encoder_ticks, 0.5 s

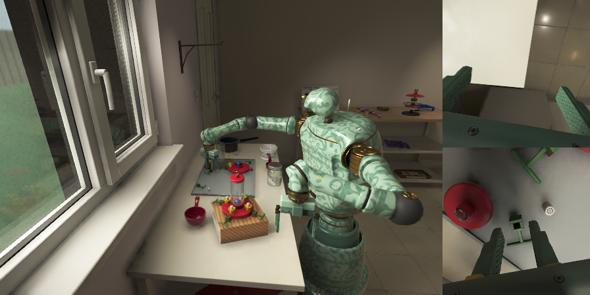R joints 106 41 -104 58 128 -96 5, 643 -379 842, 0 1 -100, -63 78 0, 33. L joints 100 73 -76 117 132 -127 151, 461 381 934, 6 11 -99, -90 44 0, 110. Torso joints 213. Base. Camera 826 1015 1525, -17 -91 -37, -98 20 -4
3257,2519,867,2702,3501,951,2110,33,3187,2883,1184,3380,3548,600,3771,110,213,0,0,2048

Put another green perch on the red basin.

3238,2520,869,2705,3485,972,2108,9,3187,2882,1184,3380,3548,600,3771,110,213,0,0,2048
